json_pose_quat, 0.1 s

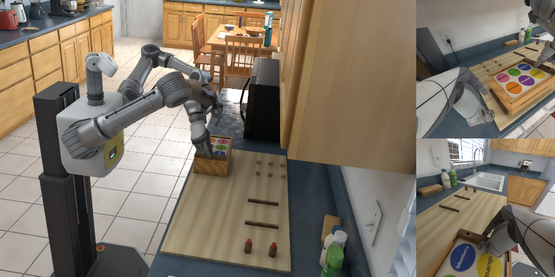R 522 60 112, 44 -1 -90, -3 -100 -1, 4, tips 16 37 134, 18 66 136, 7 49 68, -11 46 60. L 480 327 139, -7 -41 -91, -99 17 0, 24, tips 14 -23 134, 16 -79 136, 7 -47 80, -11 -43 72. Base. Camera 706 -1368 907, -12 89 -45, 98 16 6
{"right": {"position": [0.522, 0.060, 0.112], "rotation": [0.000, -0.974, 0.013, -0.225], "gripper": 0.004, "thumb": [0.016, 0.037, 0.134], "index": [0.018, 0.066, 0.136], "middle": [0.007, 0.049, 0.068], "ring": [-0.011, 0.046, 0.060]}, "left": {"position": [0.480, 0.327, 0.139], "rotation": [0.160, 0.631, -0.747, 0.136], "gripper": 0.024, "thumb": [0.014, -0.023, 0.134], "index": [0.016, -0.079, 0.136], "middle": [0.007, -0.047, 0.080], "ring": [-0.011, -0.043, 0.072]}, "base": [0.000, 0.000, 0.000]}

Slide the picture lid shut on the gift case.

{"right": {"position": [0.522, 0.060, 0.111], "rotation": [0.001, -0.974, 0.013, -0.225], "index": [0.018, 0.065, 0.135]}, "left": {"index": [0.016, -0.079, 0.135], "middle": [0.006, -0.047, 0.080]}}
